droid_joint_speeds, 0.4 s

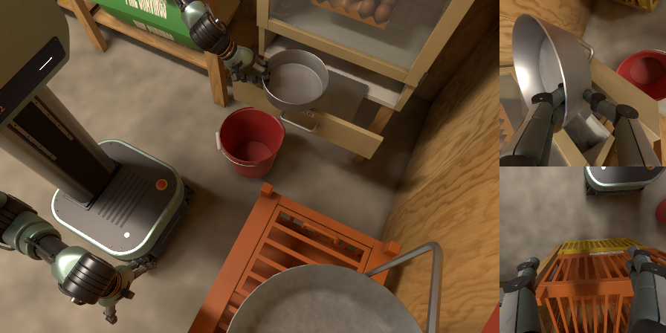R joints 5 0 109 0 -114 -90, 432 -237 690, 0 0 -100, 0 100 0, 126, tips 0 -75 146, 12 74 147, -12 74 147. L joints -31 59 122 12 -57 66, 428 455 716, 57 26 -77, -70 -32 -63, 0, tips 0 8 144, 12 -8 148, -12 -8 147. Torso joints 590. Camera 737 -161 1587, -21 36 -91, 88 48 -2

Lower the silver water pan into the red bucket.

[0.00, 0.00, 0.00, 0.00, 0.00, 0.00, 0.00, 0.000, 0.000, 0.000, 0.000, 0.000, 0.000, 0.000, 0.000, 0.000, 0.00, -1.11, 0.42, -0.52, -0.39, -0.83, 1.00, 0.000, 0.004, 0.004, 0.000, 0.000, 0.000, 0.000, 0.004, -0.002, 0.000]
